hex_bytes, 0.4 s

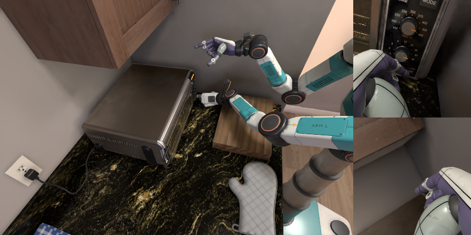R 71 422 727, -88 31 -35, -42 -21 88, 65, tips 15 -10 122, 16 103 119, 6 36 87, -9 31 79, -18 32 71. L 99 757 841, -7 60 79, 100 0 9, 64, tips 15 10 122, 15 -101 119, 6 -36 87, -9 -31 78, -18 -32 70. Camera 792, -7 74 67, 100 9 0

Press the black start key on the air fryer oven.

8008008018008008004DC8008008008008008008008008008008008008008008007DF8767C68008008004CA800800800800800800800800800800800800800800800
